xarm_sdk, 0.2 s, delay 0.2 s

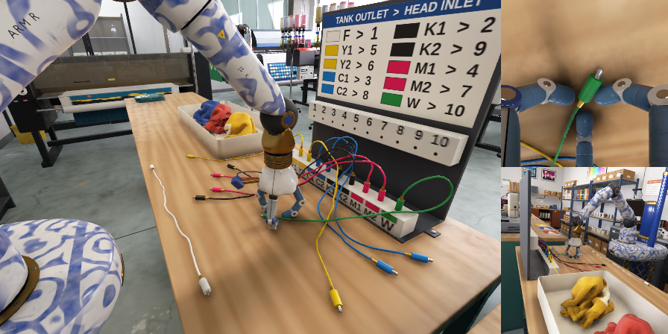R 558 53 819, 1 0 -100, 73 68 1, 23, tips 0 -20 132, 17 9 132, -17 10 132. Base. Camera 289 -339 1190, 41 80 -44, 88 -47 -3
arm.set_servo_cartesian([558.3, 53.3, 819.1, 179.5, 0.2, 133.0])
arm.set_gripper_position(138)
arm.move_thumb(0.0, -19.7, 132.2)
arm.move_index(17.0, 9.4, 132.3)
arm.move_middle(-16.7, 9.7, 132.3)
base.move(0.0, 0.0, 0.0)

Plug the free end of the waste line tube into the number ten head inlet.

arm.set_servo_cartesian([556.9, 55.1, 817.8, 179.6, 0.2, 133.0])
arm.set_gripper_position(67)
arm.move_thumb(0.0, -17.8, 132.6)
arm.move_index(10.4, 5.2, 132.7)
arm.move_middle(-9.2, 5.1, 132.7)
base.move(0.0, -0.1, 0.0)
